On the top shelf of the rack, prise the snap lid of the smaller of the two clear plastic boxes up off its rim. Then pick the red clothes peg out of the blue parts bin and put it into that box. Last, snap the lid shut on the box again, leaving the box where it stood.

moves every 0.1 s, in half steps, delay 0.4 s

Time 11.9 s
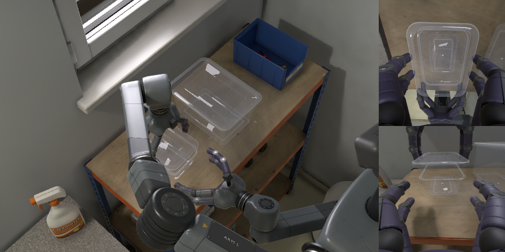C556 R497850439425521563564500577139t522421676i522579676m478578676r478422676e645867422 L469833459500600500564500577134t522577677i522424677m478424677r478577676e480750354

R501406513512488487500t500505500i500488500m500487500r500512500e458502514 L434484403e486498416
R477410533529476484500t500507500i500489500m500488500r500512500e454494553 L434486406e485512418
R469422561533474482500t500508500i500489500m500488500r500512500e456486575 L439486417e486522426
R474432585526480481500t500509500i500488500m500488500r500512500e463480579 L446490427
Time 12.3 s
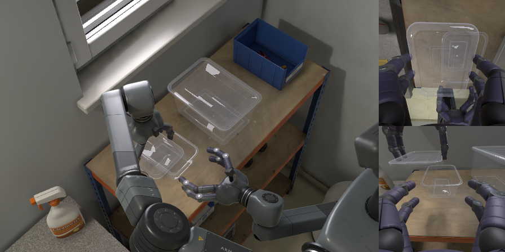C556 R500839438426526562564500577113t522433676i522565676m478563676r478436676e641868420 L456828444500600500564500577134t522577677i522424677m478424677r478577676e476748338

R488444599513486482500t500509500i500488500m500488500r500512500e467478570 L461492445
R503454606502494484500t500509500i500488500m500488500r500512500e468480558 L475492463
R516462608489500485500t500509500i500488500m500489500r500512500e467482546 L488494482
R525468609480504486500t500512500i500489500m500495500r500505500e463480538
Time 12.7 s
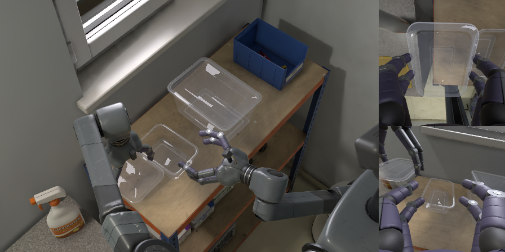C556 R495821447420525554549477584091t522441676i522552676m478549676r478450676e631865434 L442825424500600501564500577134t522577677i522424677m478424677r478577676e474751321

R536472607474506484500t500512500i500495500m500495500r500505500e459480532
R546476604470508483500t500512500i500496500r500503500e453478531
R556478597467508481500t500503500i500493499m500493499r500508499e453476531 L500500500
R565482591467508481500t500514496i500476493m500477493r500524493e452472532
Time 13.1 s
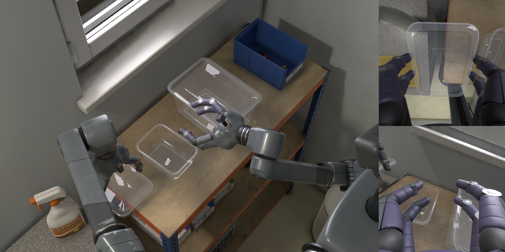C556 R496811471421536550543473586066t522453676i522537676m478535676r478464676e624861445 L437824417500600500564500577134t522577677i522424677m478424677r478577676e474752318

R570486587467510481500t500505499i500495499m500495499r500505499e454468536
R573492587468510479500t500502500i500506501m500506501r500494501e461464541
R575498588471508479500t500496502e471462543
R575504588475508480500e499458556
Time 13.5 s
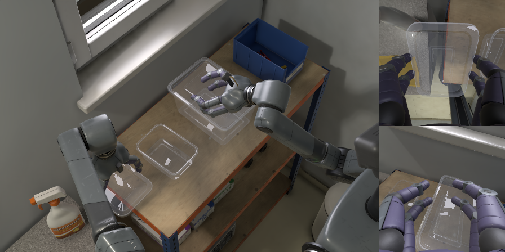C556 R505807490428553544544486589048t522464676i522532676m478532676r478468676e617857450 L437824417500600500564500577134t522577677i522424677m478424677r478577676e474751318

R572508588480508480500m500503501e551452581
R570512592484510481500e584446589
R571516593487510483500e571456566
R568520591490508486500e542470538
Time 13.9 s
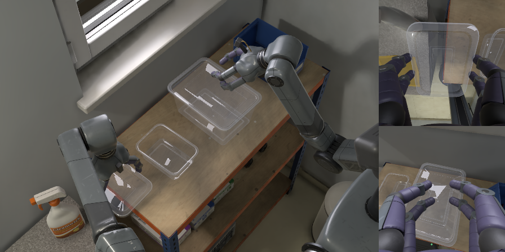C556 R524806512441574531549502587042t522468676i522530675m478530675r478470675e610848461 L437824417500600500564500577134t522577677i522424677m478424677r478577676e474752318

R565520588494508488500e531478525
R566520587495510489500
R570520585498510489500
R573520584500510490500e539478521
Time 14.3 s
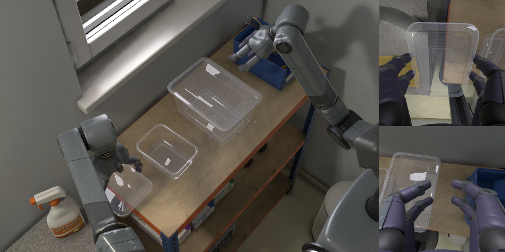C556 R540810532454585525555505583044t522468676i522531676m478532676r478468676e624839476 L437824417500600500564500577134t522577677i522424677m478424677r478577676e474752318

R570518577500510490500e565466527
R564514565500510493500e585456529
R548508547501508496500e575458522
R531504529500504497500e552468513
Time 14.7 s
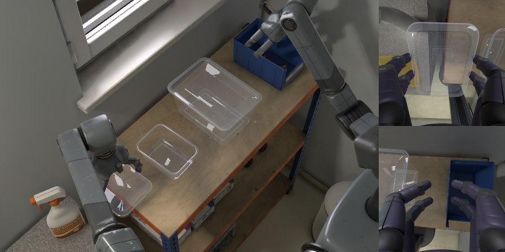C556 R555815551463589525561503580044t522468676i522531676m478532676r478468676e631834480 L437824417500600500564500577134t522577677i522424677m478424677r478577676e474752318

R514502515501502498500e527482507
hold
R500500500
hold
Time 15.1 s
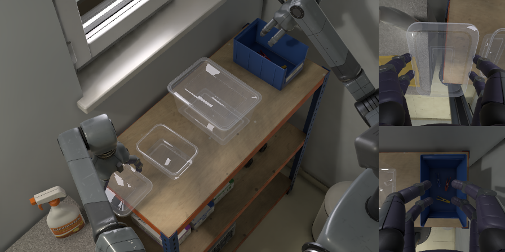C556 R568818564469591526566501576045t522468676i522531676m478532676r478468676e646825485 L437824417500600500564500577134t522577677i522424677m478424677r478577676e474751318

hold
hold
hold
R483504507501500496500t500504500i500496500m500496500r500504500e500482510
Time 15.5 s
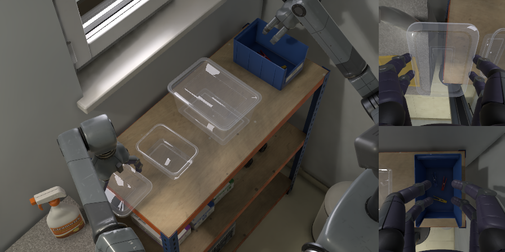C556 R568818565469591527566500575045t522468676i522531676m478532676r478468676e648824486 L437824417500600500564500577134t522577677i522424677m478424677r478577676e474752318

R466510517501500491500t500512500i500489500m500488500r500511500e496466519
R457520526503502490500t500512500i500489500m500488500r500511500e479470519
R454536526503502490500t500512500i500488500m500488500r500511500
R468558517t500510500i500489500m500489500r500511500
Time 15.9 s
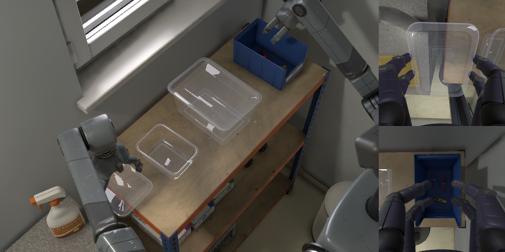C556 R568818565470591527566500575044t522468676i522531676m478532676r478468676e648823486 L437824417500600500564500577134t522577677i522424677m478424677r478577676e474751318

R489574505501500498500t500509497i500488496m500487495r500512496
R502574501t500502500i500498500m500497500r500502500
R503562500t500504499i500494498m500494498r500506498
R501558498t500514494i500480491m500480491r500520491
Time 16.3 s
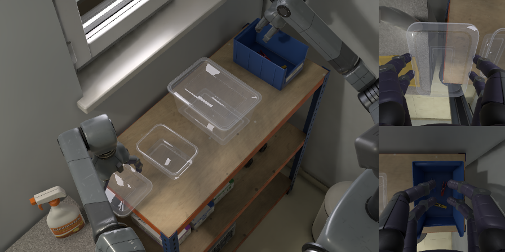C556 R559824571477593528566494575018t522482676i522519676m478519676r478480676e643820489 L437824417500600500564500577134t522577677i522424677m478424677r478577676e474752318

R498556499t500502499i500497499m500497499r500502499 Lt500459501r500433495
R498548499t500510496i500486494m500485494r500514494
R500538500t500496502i500506503m500506503r500496503e513508492
R501520498t500498501i500503501m500502501r500498501
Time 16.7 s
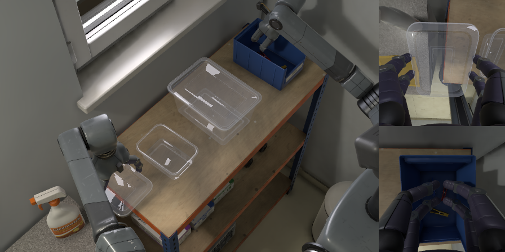C556 R559840571478593528566493574003t522489675i522511674m478510674r478488674e646825485 L437824417500600500564500577134t522577677i522424677m478424677r478577676e474752318

Rt500495502i500506503m500507502r500495502
Rt500497501m500504501
Rt500499501r500498501
Rm500501501r500500501
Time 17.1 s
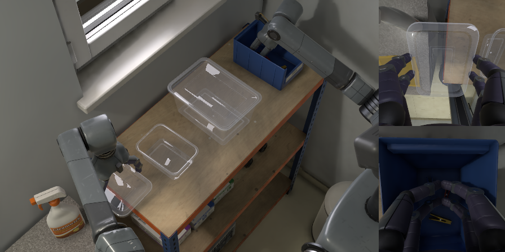C556 R559849571478593529566493574000t522490674i522508674m478508674r478491674e648827484 L437824417500600500564500577134t522577677i522424677m478424677r478577676e474752318

R502500501
hold
hold
R500512500
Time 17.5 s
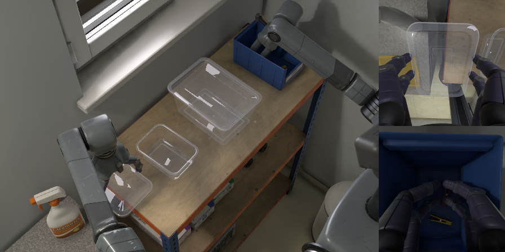C556 R559849571478593529566493574006t522487676i522513676m478513675r478487675e648827484 L437824417500600500564500577134t522577677i522424677m478424677r478577676e474752318

R500524500
R500524500
R501514498499500502500
R507506490493500507500
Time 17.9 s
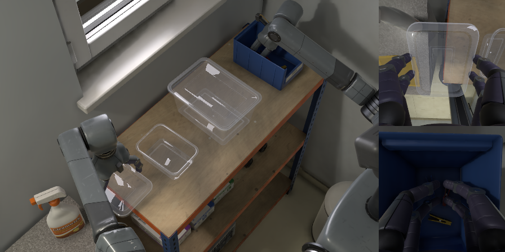C556 R559850571478593529566493574006t522488676i522513676m478513676r478488676e648828483 L437824417500600500564500577134t522577677i522424677m478424677r478577676e474752318

R511500481486500512500
R514500478482500514500
R514500478481500516500
R512500479480500518500
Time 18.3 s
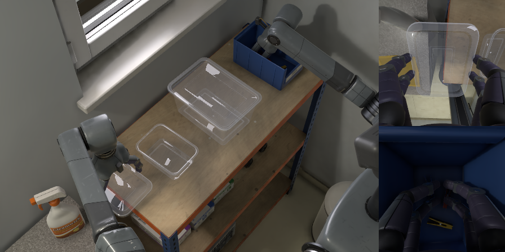C556 R560854570476593526567496575006t522488676i522513676m478513676r478488676e649829482 L437824417500600500564500577134t522577677i522424677m478424677r478577676e474751318

R511500481481500516500
R507496487489500509500
R502492494
R500486500
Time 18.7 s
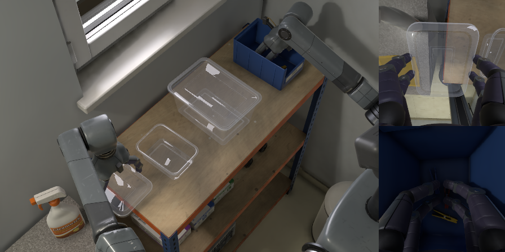C556 R562853565464592514566515574006t522488676i522513676m478512676r478488676e652832480 L437824417500600500564500577134t522577677i522424677m478424677r478577676e474752318

R500482500
R500486500
hold
hold
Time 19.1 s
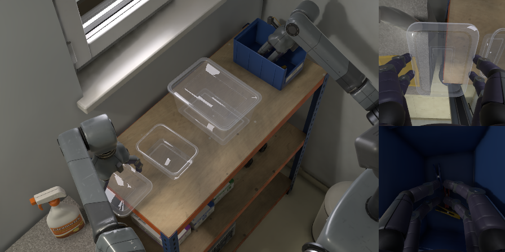C556 R563852563460591509565521573006t522488676i522513676m478512676r478488676e653832479 L437824417500600500564500577134t522577677i522424677m478424677r478577676e474752318

hold
R502500501508504499500t500492500i500507500m500508500r500492500
R503498502516508494500
R505498503522510494500
R507498505525512493500i500503500
